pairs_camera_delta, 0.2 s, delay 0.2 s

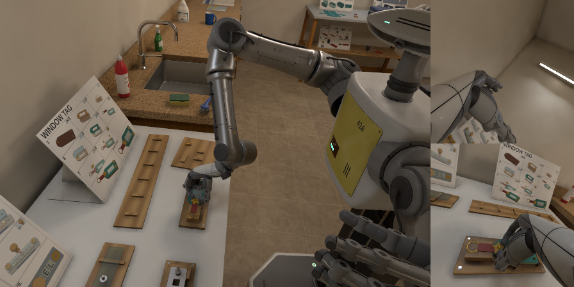R -61 184 966, -17 91 37, -89 -31 34, 4, tips 17 37 122, 19 66 124, 7 48 70, -11 46 62. L 151 101 340, -79 -43 44, 53 -12 84, 104, tips 9 10 133, 25 -112 135, 7 -113 135, -11 -113 131. Base. Camera 765, 6 -80 -59

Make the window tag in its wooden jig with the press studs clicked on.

R: position x=+0 y=+0 z=+0 grip=+2 thumb thumb_x=+0 thumb_y=-1 thumb_z=+0 index index_x=+0 index_y=+1 index_z=+0 middle middle_x=+0 middle_y=+0 middle_z=+0 ring ring_x=+0 ring_y=+0 ring_z=+0 | L: position x=+0 y=+0 z=+0 | base forward=+0 left=+0 turn_left=+0.0
